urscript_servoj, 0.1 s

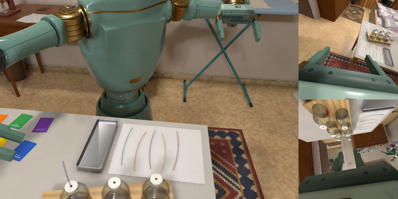R joints 99 64 -54 46 -96 117 69, 607 -493 238, 40 74 -54, -88 48 1, 32. L joints 78 70 -33 138 97 -81 -121, 513 211 268, 72 -45 -53, -52 -86 2, 110. Torso joints 178. Camera 974 -434 544, -68 43 -59, 53 85 0
servoj([1.7228, 1.1237, -0.9398, 0.8033, -1.6707, 2.0500, 1.1996]) # right
rq_move(182) # right
servoj([1.3665, 1.2148, -0.5793, 2.4152, 1.6998, -1.4112, -2.1104]) # left
rq_move(0) # left
set_torso([0.178])

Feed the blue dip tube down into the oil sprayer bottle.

halt
